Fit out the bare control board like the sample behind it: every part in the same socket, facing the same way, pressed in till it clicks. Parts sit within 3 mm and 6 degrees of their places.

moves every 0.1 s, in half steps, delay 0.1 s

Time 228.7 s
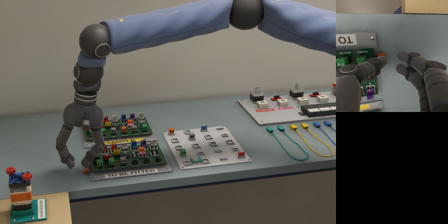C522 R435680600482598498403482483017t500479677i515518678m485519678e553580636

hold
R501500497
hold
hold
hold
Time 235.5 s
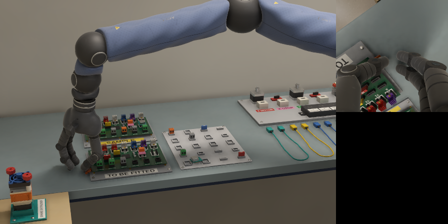C522 R435683603485599506408483536014t500482676i515518678m485519678e551581631

Rt500492503
hold
Rt500491503
hold
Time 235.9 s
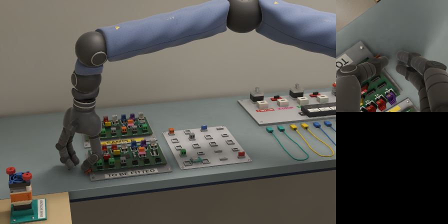C522 R435683603484599506408483536015t500482676i515518678m485519678e551581631

Rt500491503
Rt500490503
hold
Rt500490503
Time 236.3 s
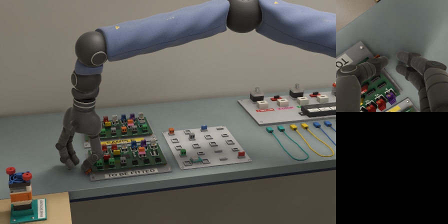C522 R435683603484599506408483536015t500481676i515518678m485519678e551581631

hold
Rt500489503
hold
hold
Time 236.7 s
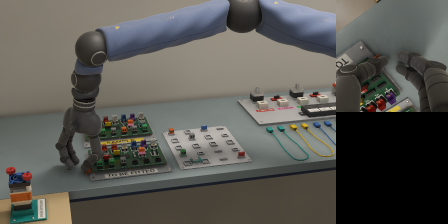C522 R435683603484599506408483536016t500481676i515518678m485519678e551581631

Rt500489503
hold
Rt500488503
R505500497
R505494497
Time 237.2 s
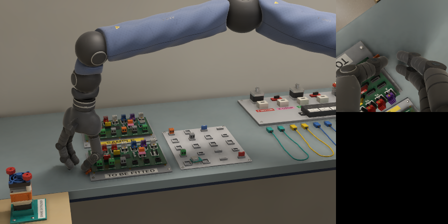C522 R435683603484599506408483536017t500480676i515518678m485519678e551580631

R507484496
R509478496e499488494
R513472494t500493502
R518466491t500498501
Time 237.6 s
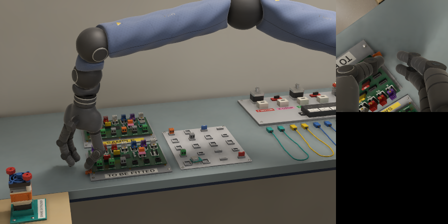C522 R436679602485599506408483536026t500470679i515518678m485519678e552577632

R520468490t500506499
R516480492t500509498
R510490493t500508498
hold
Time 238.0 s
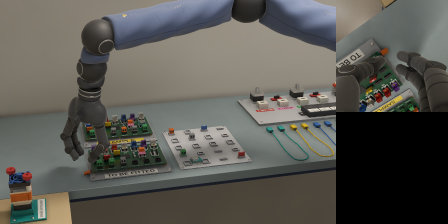C522 R439674601484599506408483536019t500477678i515518678m485519678e554574635

R503496496t500502499
hold
hold
R501486497500498500500t500493500i500508500m500507500e497492490
R501476497500492500500t500492500i500509500m500508500e503472487
